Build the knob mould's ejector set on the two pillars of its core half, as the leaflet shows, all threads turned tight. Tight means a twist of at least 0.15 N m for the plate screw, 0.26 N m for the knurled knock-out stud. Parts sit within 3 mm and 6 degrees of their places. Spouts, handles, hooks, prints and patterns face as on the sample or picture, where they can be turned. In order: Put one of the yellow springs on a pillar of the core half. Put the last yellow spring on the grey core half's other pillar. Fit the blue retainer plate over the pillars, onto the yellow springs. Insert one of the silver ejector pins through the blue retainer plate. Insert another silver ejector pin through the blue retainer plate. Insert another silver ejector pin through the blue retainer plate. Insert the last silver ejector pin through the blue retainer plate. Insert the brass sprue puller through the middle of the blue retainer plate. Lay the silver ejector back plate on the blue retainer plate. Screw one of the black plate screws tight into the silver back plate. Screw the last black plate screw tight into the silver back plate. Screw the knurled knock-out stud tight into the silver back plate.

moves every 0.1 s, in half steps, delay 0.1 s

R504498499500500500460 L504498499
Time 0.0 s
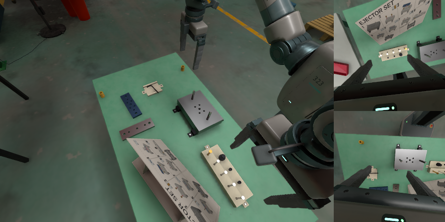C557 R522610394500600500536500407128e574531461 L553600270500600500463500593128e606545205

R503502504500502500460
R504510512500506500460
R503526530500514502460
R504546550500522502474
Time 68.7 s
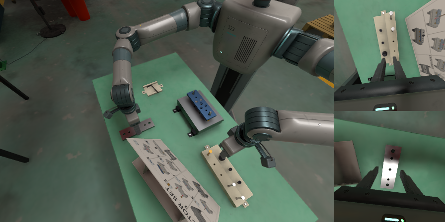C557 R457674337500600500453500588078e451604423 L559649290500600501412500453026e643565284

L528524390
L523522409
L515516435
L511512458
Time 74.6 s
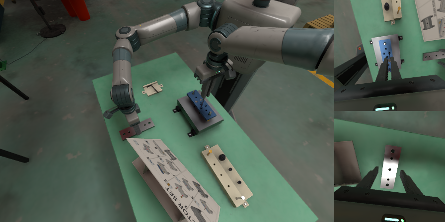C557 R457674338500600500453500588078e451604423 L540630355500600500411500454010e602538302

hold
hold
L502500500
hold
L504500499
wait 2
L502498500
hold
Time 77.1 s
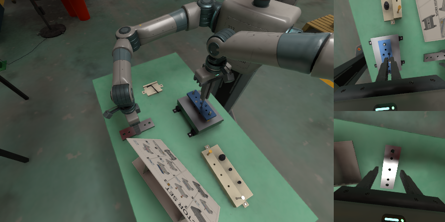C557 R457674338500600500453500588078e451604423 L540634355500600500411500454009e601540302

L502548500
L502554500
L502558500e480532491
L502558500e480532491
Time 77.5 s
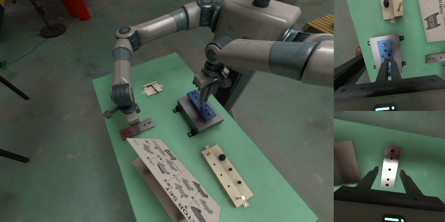C557 R457674338500600500453500588078e451604423 L540642355500600500411500454009e598545301

L502558502e480532491
L502550502e482532491
L502540502e485528492
L502524502e491520493
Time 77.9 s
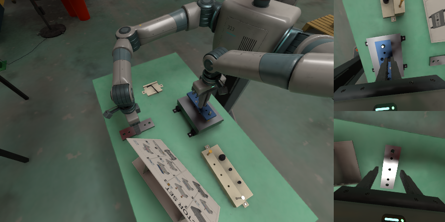C557 R457674338500600500453500588078e451604423 L540651355500600500411500454010e595549300

L502512502e495512495
Le499506496
hold
hold
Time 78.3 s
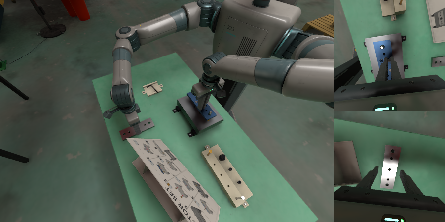C557 R457674338500600500453500588078e451604423 L540653355500600500411500454010e594550300

L502498500500500500516
hold
hold
hold
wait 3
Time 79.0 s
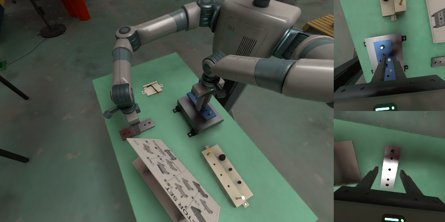C557 R457674338500600500453500588078e451604423 L540653355500600500411500454026e594550300

hold
L502488502
L504472499
L506448487
L513430465
L523436431e583482474
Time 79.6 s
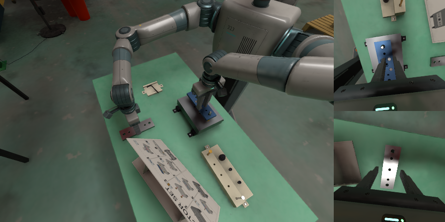C557 R457674338500600500453500588078e451604423 L540648354500600500411500454026e598547299

L534454399e603498463
L540480376e614518453
L544498365e612534453
L544510363e606540456
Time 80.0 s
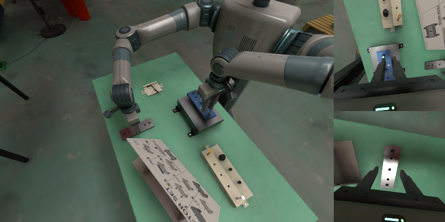C557 R457674338500600500453500588078e451604423 L545642339500600500411500454026e615548293

L544514363e599542463
L544518365e592544468
L544518363e587544473
L544520363500498500500e580544479
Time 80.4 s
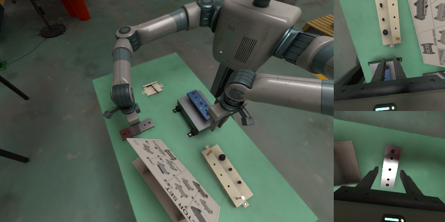C557 R457674338500600500453500588078e451604423 L552644317500600500411500454026e630554288

L544520363e572544482
L544520363e562542486
L544520363498500500500e555538489
L542520363e545536490
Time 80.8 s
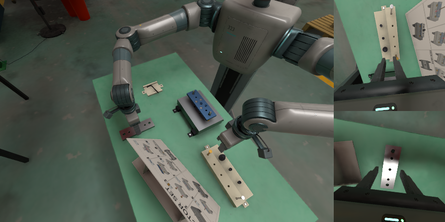C557 R457674337500600500453500588078e451604423 L558647295500600501412501453026e642561285

L542520363e537536492
L543520367e529532493
L540522374
L534520389
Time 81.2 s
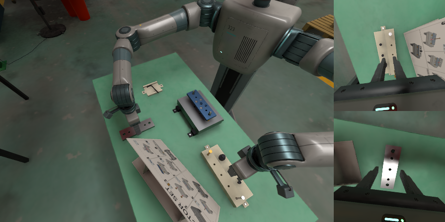C557 R457674337500600500453500588078e451604423 L565651274500600501411500454026e648566284

L530520410
L522516436
L515512457
hold
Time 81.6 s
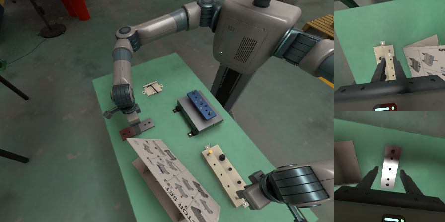C557 R457674337500600500453500588078e451604423 L569654260500600501411500454026e650569284

L503502491
hold
hold
hold
hold
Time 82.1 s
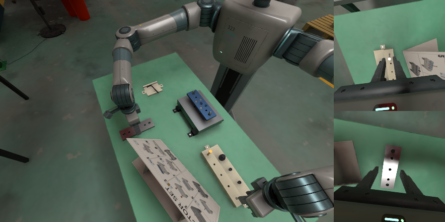C557 R457674337500600500453500588078e451604423 L570655257500600500411500454026e650570284

hold
L499496504
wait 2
L499506504
L499516504
L499524504
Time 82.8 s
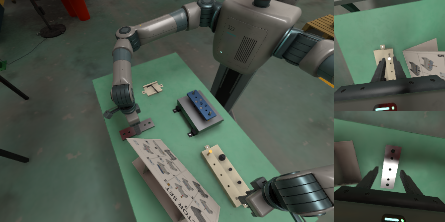C557 R457674337500600500453500588078e451604423 L570655258500600500411500454026e649570283

L498522502
L500516502
hold
hold
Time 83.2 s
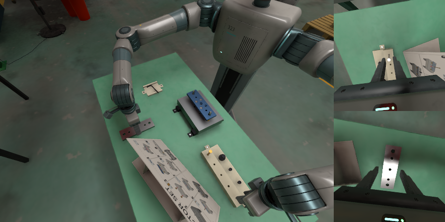C557 R457674337500600500453500588078e451604423 L569659258500600500411500454026e649572283

L501498504500498500474
hold
hold
hold
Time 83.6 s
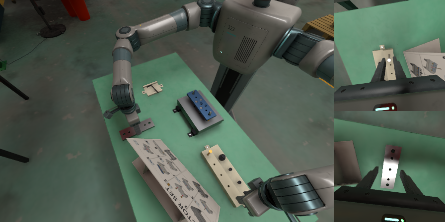C557 R457674337500600500453500588078e451604423 L569659258500600500412500453026e649572283

hold
hold
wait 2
L500486502
L500474502
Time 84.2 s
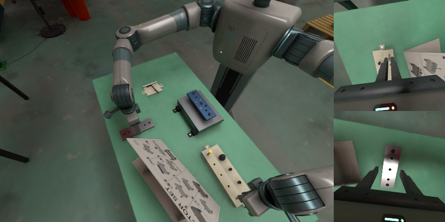C557 R457674337500600500453500588078e451604423 L569659258500600500412500453010e649572283

L500456502
L501444504e495474505
L498426512e497464509
L495416529
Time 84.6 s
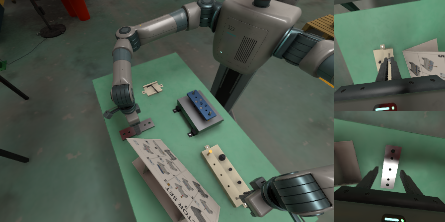C557 R457674337500600500453500588078e451603423 L569653258500600500412500453010e650568284

L486418565
L480430599500502498500
L474442624
L470450637e480458511
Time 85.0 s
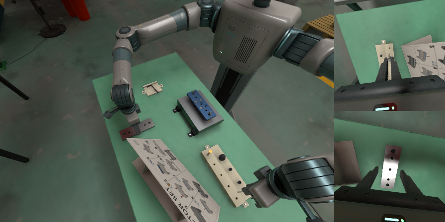C557 R457674337500600500453500588078e451604423 L567641267500600500412500453010e650562286

L469454641e474456512
L469454641e466454514
L471456641e460454515
L471456643e454452516
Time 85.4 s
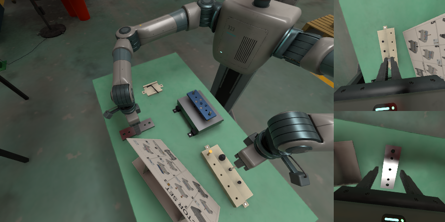C557 R457674337500600500453500588078e451604423 L562634288500600499412500453010e646554288

L471456641e446450519
L469456643e440448520
L469454641e435448525
L469456641e430446528
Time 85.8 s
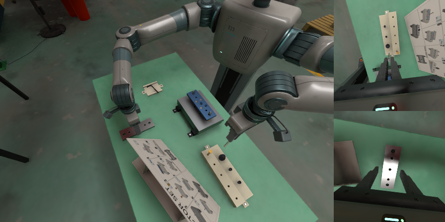C557 R457674337500600500453500588078e451604423 L557628310500600499412500453010e638546291

L471456641e427444534
L471460643e421444539
L471468643e416446544
L471478643e409450548
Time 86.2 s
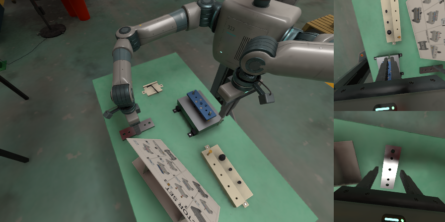C557 R457674338500600500453500588078e451604423 L552621332500600499412500453010e626536298

L470498637
L474518626500502500500
L482540596
L488554565
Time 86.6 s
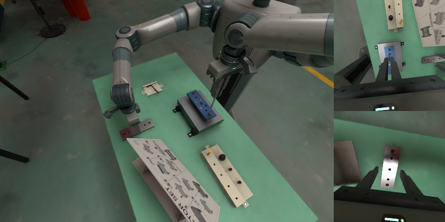C557 R457674338500600500453500588078e451604423 L547621352501600499411500454010e611530305

L494552536502500502500
L499542516e473516498
L501524508
hold
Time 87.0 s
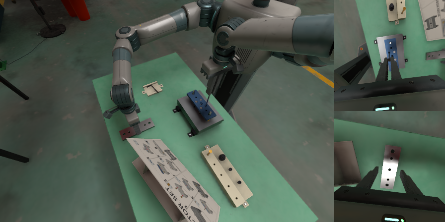C557 R457674338500600500453500588078e451604423 L546629358500600500411500454010e605532306

hold
hold
L502500500
hold
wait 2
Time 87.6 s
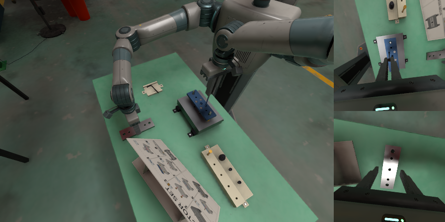C557 R457674338500600500453500588078e451604423 L546630359500600500411500454010e605532306

L504498499
L504500499
hold
L504500499
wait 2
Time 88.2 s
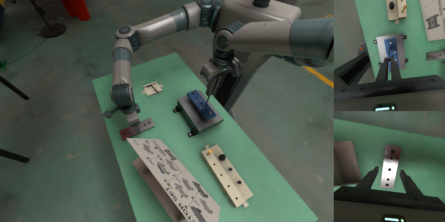C557 R457674338500600500453500588078e451604423 L546630358500600500411500454010e605532306

L502500502
L502504502
L500510502
L500512502
L500514500
L502512500
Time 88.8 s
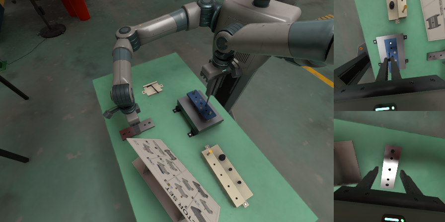C557 R457674338500600500453500588078e451604423 L546632358500600500411500454010e604533305

L502510502
L502506502
hold
hold
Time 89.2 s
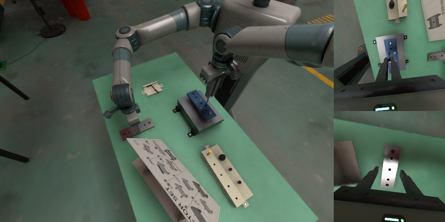C557 R457674338500600500453500588078e451604423 L546633358500600500411500454010e604534305

hold
L502510502
L504522501
L504538501
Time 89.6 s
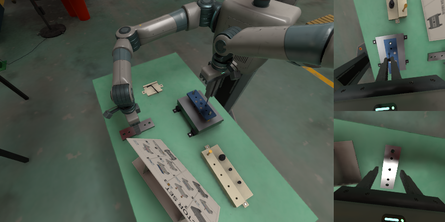C557 R457674338500600500453500588078e451604423 L546635358500600500411500454010e603535305

L504548499
L504554499e474528492
L502556502e472530492
L502558502e470532493
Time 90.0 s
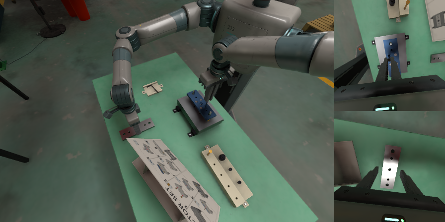C557 R457674338500600500453500588078e451604423 L546643358500600500411500454010e600539304

L502558502e472534492
L502552502
L502540502
L502524502
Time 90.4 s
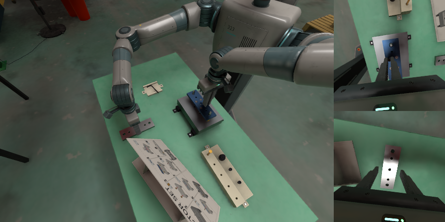C557 R457674338500600500453500588078e451604423 L546651358500600500411500454010e596543303

hold
hold
hold
hold
L502498500500500500516
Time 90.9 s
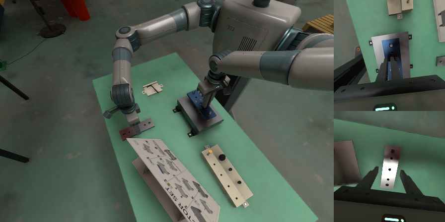C557 R457674338500600500453500588078e451604423 L546653358500600500411500454010e595544303

hold
hold
L502500502
hold
hold
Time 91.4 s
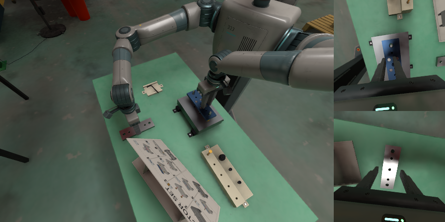C557 R457674338500600500453500588078e451604423 L546653358500600500411500454026e595544302

hold
L502486500
L502470498
L501444482
L501430459
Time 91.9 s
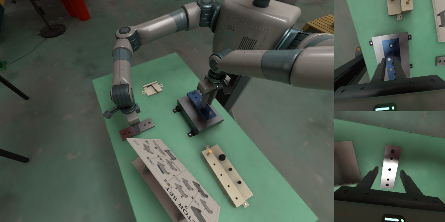C557 R457674338500600500453500588078e451604423 L546650357500600500411500454026e597542302

L503436422e581488474
L502456390
L504488366
L502512356
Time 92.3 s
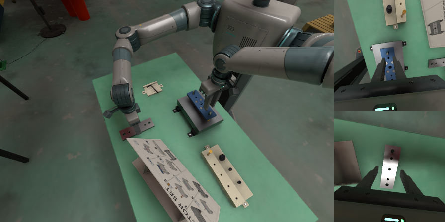C557 R457674338500600500453500588078e451604423 L546642343500600500411500454026e610542298

L502534356e563556455
L503546360e552558461
L502552366498498500500e541556467
L501556372
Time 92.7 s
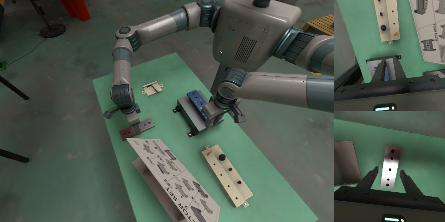C557 R457674337500600500453500588078e451604423 L546648321500600501411501454026e620551291

L501552386
L501546407
L501536433
L501526455
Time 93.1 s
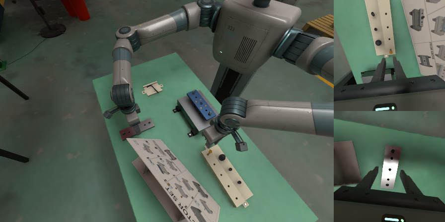C557 R457674337500600500453500588078e451604423 L546656305500600501412501453026e624558287

hold
L500506490
L502500498
hold
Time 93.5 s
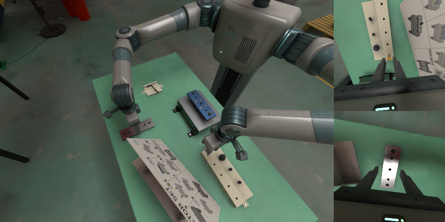C557 R457674338500600500453500588078e451604423 L546658301500600500412500453026e625560287

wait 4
L499496504
hold
hold
hold
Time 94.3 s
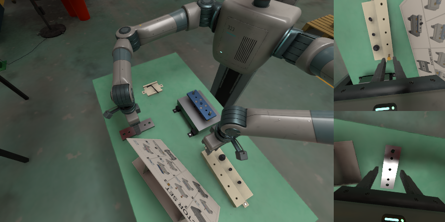C557 R457674338500600500453500588078e451604423 L546658302500600500412500453026e624560287

hold
L502510502
L502520502
L505526503
L503526504
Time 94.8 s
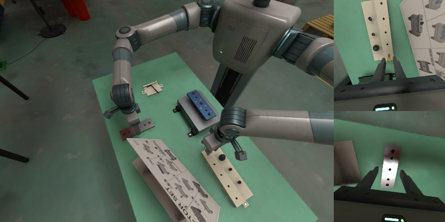C557 R457674338500600500453500588078e451604423 L546660302500600500412500453026e624561286

hold
hold
L502502502
L502500502500500500474
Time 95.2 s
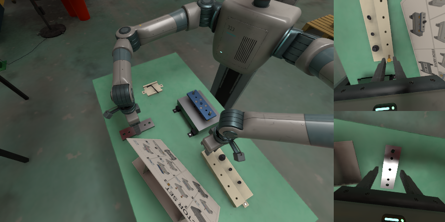C557 R457674337500600500453500588078e451604423 L546662302500600500412500453026e624562286

hold
hold
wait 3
L500486502
L500472502e499486504
